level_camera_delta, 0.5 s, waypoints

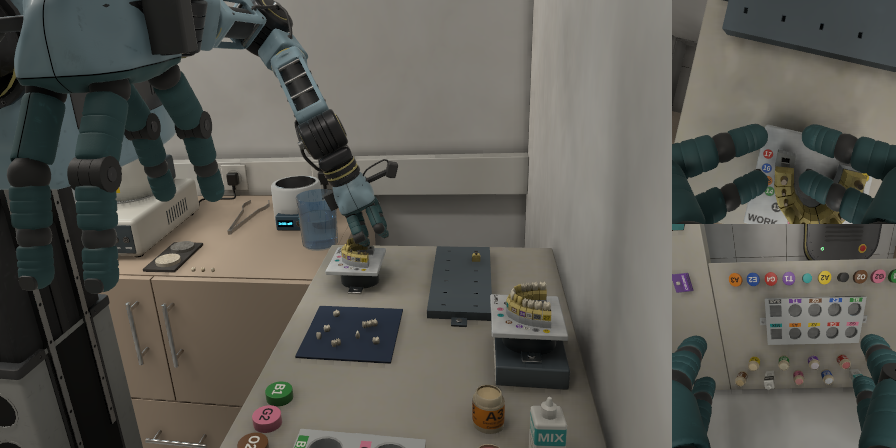R -127 114 333, 0 100 0, 23 0 97, 112, tips 19 -66 131, 19 66 131, -19 66 131, -19 -66 131. L 43 424 1005, 37 93 3, 1 3 -100, 20, tips 19 19 109, 19 -18 109, -19 -19 109, -19 18 109. Base. Camera 489, -3 36 93, 100 8 0

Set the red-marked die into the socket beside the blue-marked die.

R500500500t500500500i500500500m500500500r500500500 L537475507499461500501t500499500i500499500m500501500r500500500 B500500500
